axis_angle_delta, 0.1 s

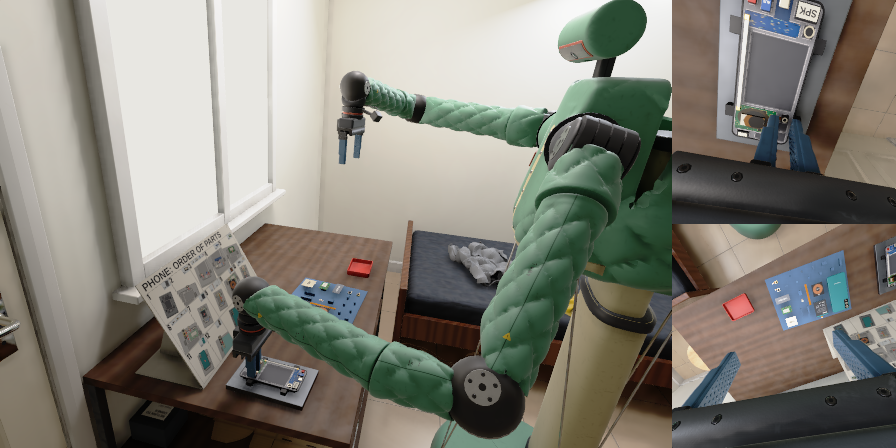R 681 81 504, 0 0 -100, 0 100 0, 110. L 700 574 52, 0 0 -100, -14 99 0, 14. Camera 262 1160 720, 36 -86 -36, -91 -41 6

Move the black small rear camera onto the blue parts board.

right position: 0.0 0.0 0.0; rotation: 0.73 -0.69 -0.01 0.1
left position: 0.0 0.0 -0.2
